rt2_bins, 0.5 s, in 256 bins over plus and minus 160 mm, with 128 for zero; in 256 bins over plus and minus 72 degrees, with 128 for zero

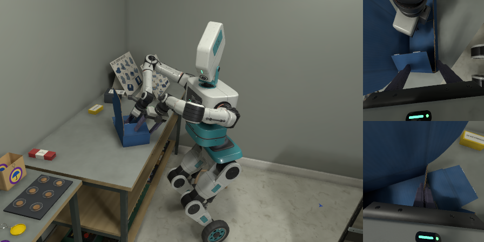R 505 -210 820, 51 -23 -83, -43 -90 -1, 2. L 427 -24 885, 41 -33 -85, -91 -13 -39, 90. Base. Camera 790 1279 1663, -37 -81 -46, -92 37 9

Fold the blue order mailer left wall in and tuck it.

0 128 128 128 128 128 128 255 129 128 127 128 132 123 76 128 128 128
